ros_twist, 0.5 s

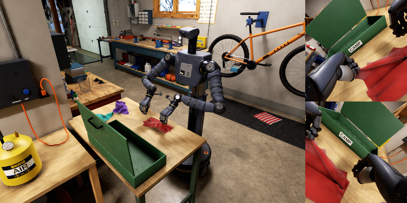R 512 -97 106, 14 7 -99, 97 19 15, 0, tips 14 48 120, 22 55 126, 4 53 124, -12 51 121, -28 53 109. L 499 99 104, 15 -5 -99, -99 8 -15, 0, tips 15 -50 120, 20 -56 125, 4 -52 124, -12 -50 121, -28 -52 109. Base. Camera 1371 953 926, -59 -66 -46, -74 68 -2

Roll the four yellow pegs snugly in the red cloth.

right_twist: {linear: {x: 0.002, y: 0.018, z: -0.023}, angular: {x: -0.10, y: 0.33, z: 0.03}}
right_gripper: {position: 0.021}
right_thumb: {thumb_x: -0.002, thumb_y: -0.035, thumb_z: 0.006}
right_index: {index_x: 0.001, index_y: 0.024, index_z: 0.002}
right_middle: {middle_x: 0.000, middle_y: 0.022, middle_z: 0.003}
right_ring: {ring_x: 0.000, ring_y: 0.025, ring_z: 0.000}
right_little: {little_x: 0.001, little_y: 0.024, little_z: 0.000}
left_twist: {linear: {x: 0.000, y: 0.000, z: 0.000}, angular: {x: 0.00, y: 0.00, z: 0.00}}
left_gripper: {position: 0.000}
left_thumb: {thumb_x: 0.000, thumb_y: 0.000, thumb_z: 0.000}
left_index: {index_x: 0.000, index_y: 0.000, index_z: 0.000}
left_middle: {middle_x: 0.000, middle_y: 0.000, middle_z: 0.000}
left_ring: {ring_x: 0.000, ring_y: 0.000, ring_z: 0.000}
left_little: {little_x: 0.000, little_y: 0.000, little_z: 0.000}
cmd_vel: {linear: {x: 0.000, y: 0.000}, angular: {z: 0.000}}
